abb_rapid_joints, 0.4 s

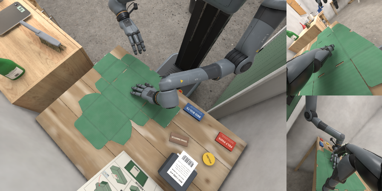R joints -21 14 6 133 76 -81 -59, 384 -156 118, 18 44 -88, 33 82 47, 96, tips 17 -13 122, 29 106 123, 6 107 125, -18 107 121. L joints 20 15 -26 88 50 -77 -55, 527 59 -9, 1 4 -100, -11 99 4, 31, tips 58 -103 74, 33 -144 95, 6 -157 96, -22 -145 96. Torso joints 709. Base. Camera 733 212 754, -24 -24 -94, -67 75 -2
T_ROB_R: MoveAbsJ [-21.1,14.4,5.6,133.1,76.0,-80.8,-59.4], vmax, fine, tool0;
T_ROB_R: g_MoveTo 96.0;
T_ROB_R: Set_thumb [16.9,-12.8,121.9];
T_ROB_R: Set_index [29.1,106.1,123.5];
T_ROB_R: Set_middle [5.6,107.1,124.6];
T_ROB_R: Set_ring [-18.0,106.9,121.0];
T_ROB_L: MoveAbsJ [19.9,14.5,-25.7,87.6,49.6,-77.0,-54.9], vmax, fine, tool0;
T_ROB_L: g_MoveTo 31.0;
T_ROB_L: Set_thumb [57.8,-103.0,74.0];
T_ROB_L: Set_index [33.5,-144.1,94.9];
T_ROB_L: Set_middle [5.6,-157.0,96.3];
T_ROB_L: Set_ring [-22.0,-145.0,96.2];
Set_torso [709.0];
Set_base [0.0,0.0,0.0];

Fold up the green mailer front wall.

T_ROB_R: MoveAbsJ [-21.0,14.4,5.7,133.0,76.0,-80.9,-59.3], vmax, fine, tool0;
T_ROB_R: Set_thumb [16.8,-12.7,121.9];
T_ROB_R: Set_index [29.1,105.9,123.5];
T_ROB_R: Set_middle [5.6,107.0,124.6];
T_ROB_R: Set_ring [-18.0,106.8,121.1];
T_ROB_L: MoveAbsJ [20.6,14.4,-27.5,86.8,48.0,-78.4,-53.8], vmax, fine, tool0;
T_ROB_L: g_MoveTo 15.3;
T_ROB_L: Set_thumb [57.9,-103.0,74.0];
T_ROB_L: Set_index [33.4,-142.7,97.3];
T_ROB_L: Set_middle [5.6,-141.6,111.6];
T_ROB_L: Set_ring [-22.0,-142.0,99.2];
